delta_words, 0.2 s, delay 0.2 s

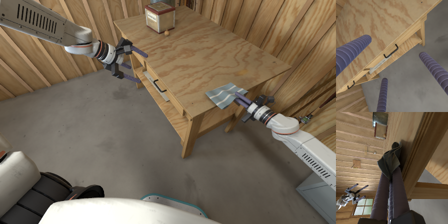R 340 541 500, -50 14 86, 78 50 37, 10. L -138 412 551, 61 71 35, 13 35 -93, 116. Camera 1368, 0 80 60, 100 0 0

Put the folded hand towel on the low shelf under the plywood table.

R right 7 up 46 near 7 tipaway 0 close 5 L left 1
